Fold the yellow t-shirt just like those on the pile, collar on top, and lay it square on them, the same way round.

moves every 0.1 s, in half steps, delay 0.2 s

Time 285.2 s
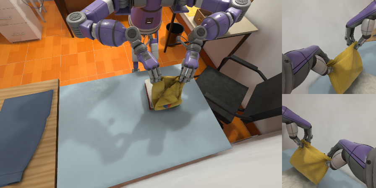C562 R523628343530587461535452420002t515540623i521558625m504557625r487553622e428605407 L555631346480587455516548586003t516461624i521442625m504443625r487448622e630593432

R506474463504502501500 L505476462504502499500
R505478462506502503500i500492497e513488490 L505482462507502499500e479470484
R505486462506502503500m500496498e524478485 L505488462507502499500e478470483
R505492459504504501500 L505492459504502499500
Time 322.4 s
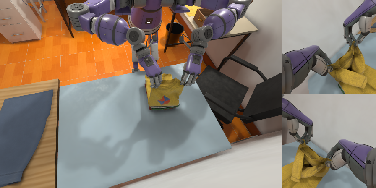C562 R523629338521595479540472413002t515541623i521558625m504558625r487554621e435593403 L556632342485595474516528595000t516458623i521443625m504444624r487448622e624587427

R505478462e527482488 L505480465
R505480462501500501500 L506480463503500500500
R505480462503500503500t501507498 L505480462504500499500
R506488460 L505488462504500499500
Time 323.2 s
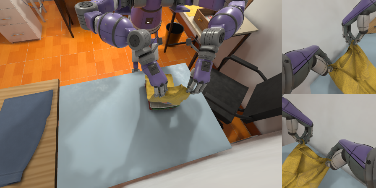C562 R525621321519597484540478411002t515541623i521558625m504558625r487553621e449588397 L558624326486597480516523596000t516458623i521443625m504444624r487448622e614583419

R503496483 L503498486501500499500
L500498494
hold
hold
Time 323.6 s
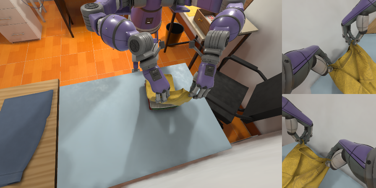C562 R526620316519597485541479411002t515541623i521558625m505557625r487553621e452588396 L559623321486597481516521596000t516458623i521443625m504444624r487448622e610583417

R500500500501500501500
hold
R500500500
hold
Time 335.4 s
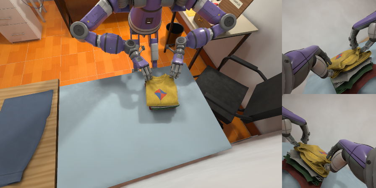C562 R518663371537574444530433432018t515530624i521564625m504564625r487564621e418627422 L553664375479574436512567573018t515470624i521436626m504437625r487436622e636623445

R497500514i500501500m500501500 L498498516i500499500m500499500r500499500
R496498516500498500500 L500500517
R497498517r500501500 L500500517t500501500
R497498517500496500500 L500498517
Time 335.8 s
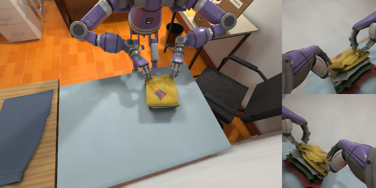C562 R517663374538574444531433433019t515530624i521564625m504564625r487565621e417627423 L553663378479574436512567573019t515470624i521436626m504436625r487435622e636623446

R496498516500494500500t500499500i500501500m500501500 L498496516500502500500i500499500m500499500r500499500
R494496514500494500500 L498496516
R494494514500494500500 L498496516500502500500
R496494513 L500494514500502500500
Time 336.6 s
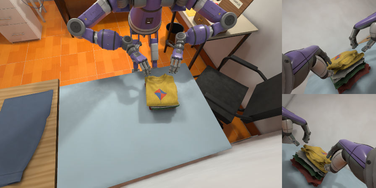C562 R516662380541574446535433435022t515529624i521565625m504565625r487565621e414625427 L552662384478574436513567573022t515471624i521435626m504435625r487434622e638623449

hold
R497486497503496503500t500497500i500503500m500503500r500503500 L507492496501504499500t500503500i500498500m500497500r500497500
R494470491506490506500e487460498 L517482492504506499500
R494454486508486509500t500492500i500507500m500507500r500508500 L527472488509510497500t500508500i500493500m500493500r500493500
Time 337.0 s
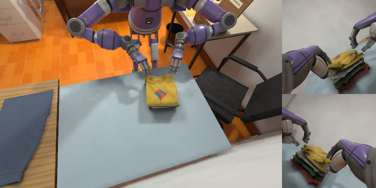C562 R516662380541574447536433435022t515528624i521565625m504566625r487566621e413624427 L552662384477574437514567573022t515471624i521435626m504435625r487434622e638622449

R496450484511484511500t500497500i500502500m500502500r500503500 L534466483511512497500t500502500i500498500m500498500r500498500
R499458484510480510500t500494500i500506500m500506500r500506500 L536464482509512497500t500506500i500494500m500494500r500494500
R502476482507476507500t500498500i500502500m500502500r500502500 L534470483509510497500t500502500i500498500m500498500r500498500
R504486476506474509500t500495500i500505500m500505500r500505500 L534474483509508497500t500507500i500493500m500493500r500493500
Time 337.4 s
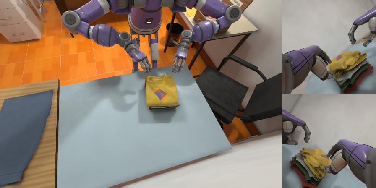C562 R515652377540580456547440435033t515523624i521571625m504571625r487572622e410613427 L558656382474578443520562576032t515477624i521430626m504429625r487429622e644612457

R509488475504474507500t500498500i500502500m500502500r500502500 L534476483507508496500t500502500i500498500m500499500r500499500e512462527
R512488472504474507500t500496500i500503500m500503500r500503500 L534478483507506496500t500506500i500494500m500494500r500494500e508470523
R513490470504472507500i500502500 L533478485507506496500t500502500i500498500m500499500r500499500e508474523
R514492469504474507500t501497500i500503500m500503500r500503500 L531482486509508497500t500507500i500493500m500493500r500493500
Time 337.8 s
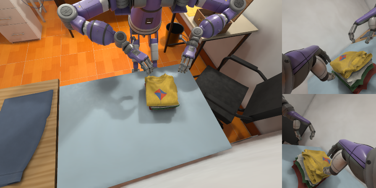C562 R516649373543584467562446443042t515519624i521575625m504575625r487576622e411605425 L565650378473582449527557578042t515482624i521424626m504424625r487424622e646605463

R514496466504474507500 L531484486509508497500t500502500i500499500m500499500r500499500
R516496465503474506500t500498500i500502500m500502500r500502500 L530484488506506497500t500507500i500494500m500494500r500494500
R515496463503474506500t500498500i500502500m500502500r500502500 L530486488506506497500t500502500i500498500m500498500r500498500
R516498462503474506500t500498500i500502500 L528488489507508496500t500507500i500493500m500493500r500493500
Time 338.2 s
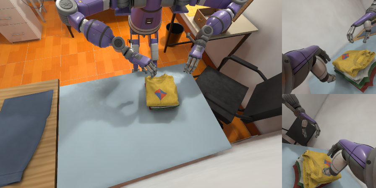C562 R519648366544587478575451456048t515516624i521578625m504578625r487579622e418592417 L572646376472585455532552579052t515487624i521419626m504419626r487419622e647601467

R517502461500474503500t500498500i500502500m500502500r500502500 L526490492506508497500t500502500i500498500m500498500r500498500
R517506458499474501500t500498500i500502500e561480460 L526490492506506497500t500507500i500494500m500493500r500494500
R519510456497472503500t500498500i500502500m500502500r500502500e557500461 L526490492504506496500t500503500i500498500m500498500r500498500
R523512455499472504500t500498500i500502500e558516460 L524492493504508496500t500507500i500493500m500493500r500493500e499476504
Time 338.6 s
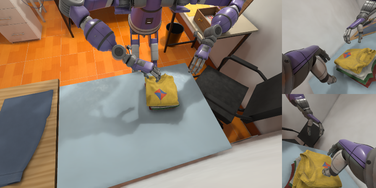C562 R523648358545588488584453472052t515513624i521580625m504580625r487581622e431581408 L578644374472587460538548579063t515492624i521414626m504414626r487414622e647596468

R525514454500474503500t500498500i500502500m500502500r500502500e560528461 L524494493506508497500t500503500i500497500m500498500r500497500e499478501
R525516451499474501500t500498500m500502500r500502500e563540461 L526494495506506497500t500507500i500493500m500493500r500493500e497486500
R523516449497474503500t500498500i500502500m500502500r500502500e564550465 L523494495503506497500t500503500i500497500m500497500r500497500e497480500
R520516458499478501500e558552471 L517496497503506497500t500507500i500494500m500493500r500493500e499488499
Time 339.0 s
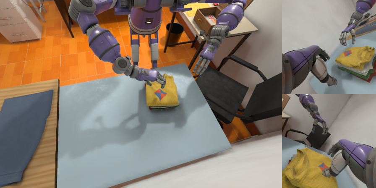C562 R528651349545589496589455490056t515511624i521583625m504582625r487583622e445586399 L584642372472589464543545579075t515498624i521408626m504408626r487408622e647592468

R514512469499486501500e545540481 L511496497
R506508483e524526488 L506500500501502499500
R501500493
R499500499500500500500
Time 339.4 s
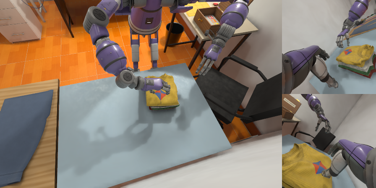C562 R532654341544590502590456504059t515510624i521584625m504584625r487584621e455595394 L587641371473590467546543578090t514506624i521401626m504401626r487401622e647591469

R500500500
hold
hold
hold
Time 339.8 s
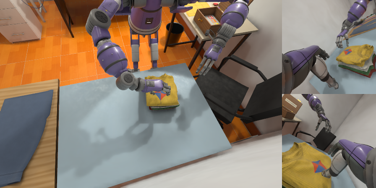C562 R532654341544590502590456504059t515510624i521584625m504584625r487584621e455595394 L587641371473590467546542578090t514506624i521401626m504401626r487400622e647591469

Rt505502501i500504500m500501500
Rt529516499i501516498m500512502r500505500
Rt550541487i503540488m500536498r499518500
Rt549562469i505548477m501550490r498539493
Rt520571456m501547482r496550479
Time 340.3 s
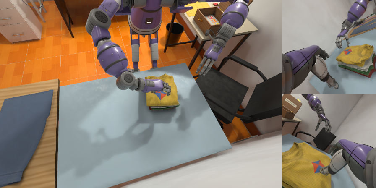C562 R532654341544590502590456504061t545525623i522603623m503599627r487591622e455595394 L587641371473590467546542578090t514506624i521401626m504401626r487400622e647591469

Rt490557462i502517487m501529484r497538479
Rt484533477i501509491r498516488
Rt492511491m500509491r499507492
Rt494504499
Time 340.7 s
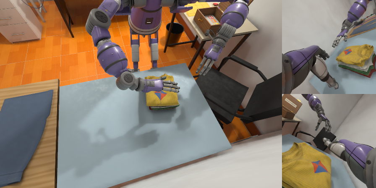C562 R532654341544590502590456504029t561600577i526640601m504647609r483641602e455595394 L587641371473590467546542578090t514506624i521401626m504401626r487400622e647591469

R500506500t496502500
R501516501500500497500i500501499r500501499
R504528504500500494500
R506540506500500494500t501500500
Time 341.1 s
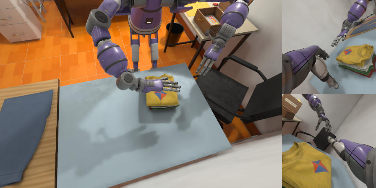C562 R532655341544590502590456504029t556604574i527643597m504653602r482645597e455597394 L587641371473590467546542578090t514506624i521401626m504401626r487400622e647591469

R507546504500500494500
R506550506499500493500
R503548503500500492500t499500500
R501550501501500493500t498501500
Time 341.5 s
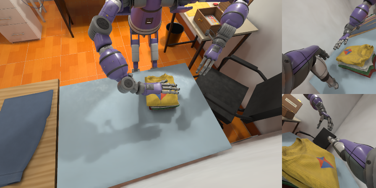C562 R533665342549587502587451504030t558603574i527644597m504653602r482645597e455605394 L587641371473590467546542578090t514506624i521401626m504401626r487400622e647591469

R501548501500500494500
R501550501t499500500
R500542500500500497500
R501534501t499500500
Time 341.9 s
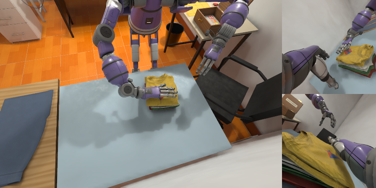C562 R533675342552585502585448504029t556604574i527644597m504653602r482645597e458614394 L587641371473590467546542578090t514506624i521401626m504401626r487400622e647591469

R500520500
R500508500
hold
hold
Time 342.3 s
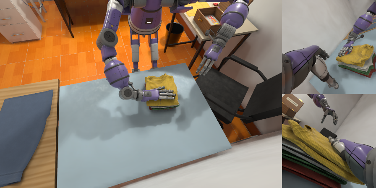C562 R534680342553585503585447504029t555604574i527644597m504653602r482645597e460618395 L587641371473590467546542578090t514506624i521401626m504401626r487400622e647591469

Rt501500500
hold
R500504500
R500506500
R500508500
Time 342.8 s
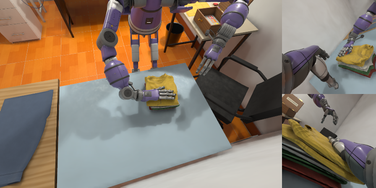C562 R534680342553585503585447504029t556604574i527644597m504653602r482645597e461619395 L587641371473590467546542578090t514506624i521401626m504401626r487400622e647591469

R500510500
R500512500
R500510500
R500510500
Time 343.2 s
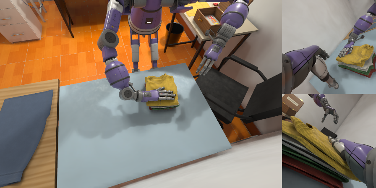C562 R534682342553585503585447504029t556604574i527644597m504653602r482645597e462620395 L587641371473590467546542578090t514506624i521401626m504401626r487400622e647591469

R500510500t499500500
R500508500
R500506500
hold
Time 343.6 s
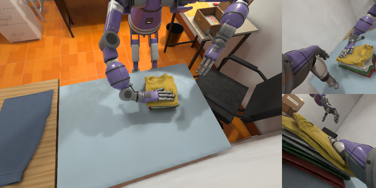C562 R534684342553585503585447504029t555604574i527644596m504653602r482645597e463622395 L587641371473590467546542578090t514506624i521401626m504401626r487400622e647591469

Rt501500500
hold
hold
hold
hold
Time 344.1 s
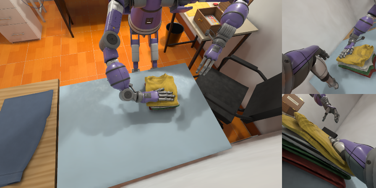C562 R533684342553585503585447504029t556604574i527644596m504653602r483645597e463622395 L587641371473590467546542578090t514506624i521401626m504401626r487400622e647591469

R501504499t501500500
R501508499
R500510500t501499500
R500510500t500500501
R500510500t498500501
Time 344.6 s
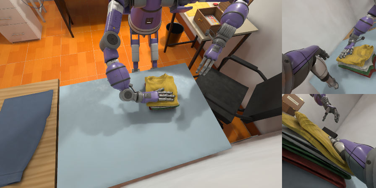C562 R534685342553585503585447504030t557603574i527644596m504653602r483645597e464623395 L587641371473590467546542578090t514506624i521401626m504401626r487400622e647591469

hold
Rt499500500i500499501
hold
hold
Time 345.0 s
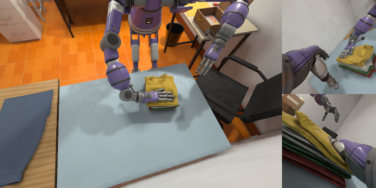C562 R534685342553585503585447504029t555604575i527644596m504653602r483645597e464623395 L587641371473590467546542578090t514506624i521401626m504401626r487400622e647591469

hold
R500502500
R499494501t502499500
R499484501
R500474500
R501470501
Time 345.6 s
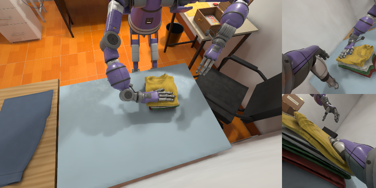C562 R533684342553585503585447504029t555604574i527643597m504653602r483645597e462621395 L587641371473590467546542578090t514506624i521401626m504401626r487400622e647591469

R500470500
R499474504t500501500
R500476508
R498476516e476466501
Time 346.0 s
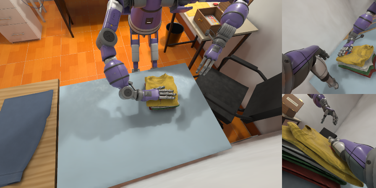C562 R534678342553585503585447504030t556603574i527643597m504653602r483645597e459616395 L587641371473590467546542578090t514506624i521401626m504401626r487400622e647591469

R498476521e472468503
R497478525
R495482527500500500500
R497486523
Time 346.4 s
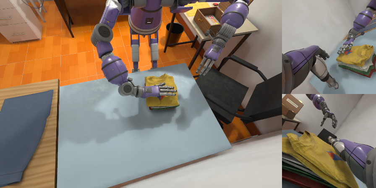C562 R533673346553585503585447504029t556604574i527643597m504653602r483645597e452610395 L587641371473590467546542578090t514506624i521401626m504401626r487400622e647591469

R498490518
R498494510
hold
hold
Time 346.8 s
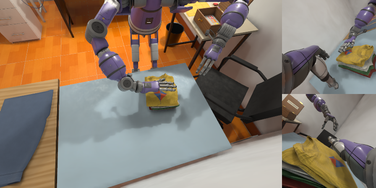C562 R533670351553585502585447504029t556604574i527643597m504653602r483645597e448607396 L587641371473590467546542578090t514506624i521401626m504401626r487400622e647591469

hold
R501502510
R501500521
R498500530500502500500
R498500538
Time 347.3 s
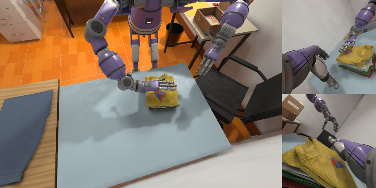C562 R533670352553585502585447504029t556604574i527643597m504653602r483645597e446607397 L587641371473590467546542578090t514506624i521401626m504401626r487400622e647591469

R498500541
R501498541
R501500538500502500500
R501500538
